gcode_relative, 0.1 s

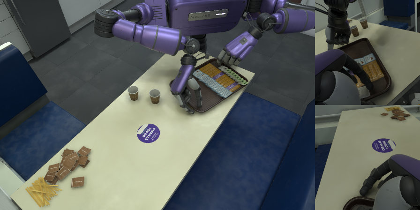R 787 -209 22, 45 40 -80, 40 -89 -22, 11, tips 27 53 217, 41 110 219, 10 71 112, -17 66 103, -38 66 96. L 450 68 30, -21 -18 -96, -52 85 -5, 9, tips 19 -56 218, 37 -113 216, 10 -71 112, -17 -65 104, -37 -66 95. Camera 1614 -473 1078, -64 4 -77, 12 99 -5

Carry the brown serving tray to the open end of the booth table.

T1 G91 G1 X0.0 Y0.0 Z0.0 A0.0 B0.0 C0.0 S9.5
T1 M100 (index) -1.2 0.3 0.4
T2 G91 G1 X0.0 Y0.0 Z0.0 A0.0 B0.0 C0.0 S8.6
T2 M100 (thumb) 5.8 2.7 1.0
